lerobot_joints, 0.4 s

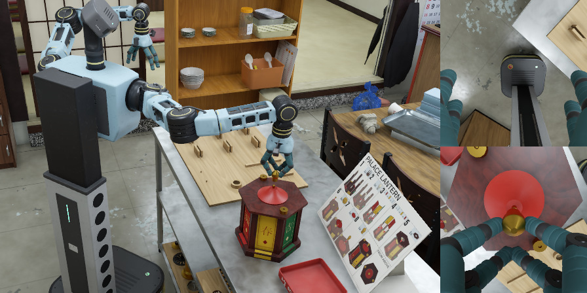R joints 78 132 -73 80 -84 99 26, 87 -708 283, 0 0 -100, -24 97 0, 17, tips 18 -16 130, 19 17 131, -19 3 130, -19 -7 131. L joints 119 32 -96 96 -65 97 -25, 441 92 355, 0 0 -100, 0 -100 0, 112, tips 19 66 131, 19 -66 131, -19 -66 131, -19 66 131. Torso joints 721. Base. Camera -1129 -1136 1126, 76 40 -52, 49 -87 5
{"right_j1.pos": 78.2, "right_j2.pos": 131.7, "right_j3.pos": -72.7, "right_j4.pos": 80.4, "right_j5.pos": -84.0, "right_j6.pos": 99.4, "right_j7.pos": 26.5, "right_grip.pos": 15, "right_thumb_x.pos": 18.2, "right_thumb_y.pos": -16.0, "right_thumb_z.pos": 129.9, "right_index_x.pos": 18.6, "right_index_y.pos": 16.8, "right_index_z.pos": 130.5, "right_middle_x.pos": -18.6, "right_middle_y.pos": 2.9, "right_middle_z.pos": 130.2, "right_ring_x.pos": -18.6, "right_ring_y.pos": -6.9, "right_ring_z.pos": 130.5, "left_j1.pos": 118.8, "left_j2.pos": 31.5, "left_j3.pos": -95.5, "left_j4.pos": 96.0, "left_j5.pos": -64.6, "left_j6.pos": 97.0, "left_j7.pos": -25.1, "left_grip.pos": 100, "left_thumb_x.pos": 18.6, "left_thumb_y.pos": 66.1, "left_thumb_z.pos": 131.0, "left_index_x.pos": 18.6, "left_index_y.pos": -66.1, "left_index_z.pos": 131.1, "left_middle_x.pos": -18.6, "left_middle_y.pos": -66.1, "left_middle_z.pos": 131.0, "left_ring_x.pos": -18.6, "left_ring_y.pos": 66.1, "left_ring_z.pos": 131.0, "t1.pos": 721.0, "forward.pos": 0.0, "left.pos": 0.0, "turn_left.pos": 0.0}

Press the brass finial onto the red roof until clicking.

{"right_j1.pos": 79.7, "right_j2.pos": 132.4, "right_j3.pos": -77.1, "right_j4.pos": 82.3, "right_j5.pos": -84.2, "right_j6.pos": 95.8, "right_j7.pos": 27.0, "right_grip.pos": 2, "right_thumb_x.pos": 18.2, "right_thumb_y.pos": 2.1, "right_thumb_z.pos": 121.9, "right_index_x.pos": 18.6, "right_index_y.pos": -14.1, "right_index_z.pos": 113.5, "right_middle_x.pos": -18.6, "right_middle_y.pos": -24.8, "right_middle_z.pos": 110.8, "right_ring_x.pos": -18.6, "right_ring_y.pos": 21.2, "right_ring_z.pos": 112.0, "left_j1.pos": 118.7, "left_j2.pos": 31.5, "left_j3.pos": -95.5, "left_j4.pos": 96.0, "left_j5.pos": -64.6, "left_j6.pos": 97.0, "left_j7.pos": -25.1, "left_grip.pos": 100, "left_thumb_x.pos": 18.6, "left_thumb_y.pos": 66.1, "left_thumb_z.pos": 131.0, "left_index_x.pos": 18.6, "left_index_y.pos": -66.1, "left_index_z.pos": 131.1, "left_middle_x.pos": -18.6, "left_middle_y.pos": -66.1, "left_middle_z.pos": 131.0, "left_ring_x.pos": -18.6, "left_ring_y.pos": 66.1, "left_ring_z.pos": 131.0, "t1.pos": 721.0, "forward.pos": 0.1, "left.pos": 0.1, "turn_left.pos": 0.0}
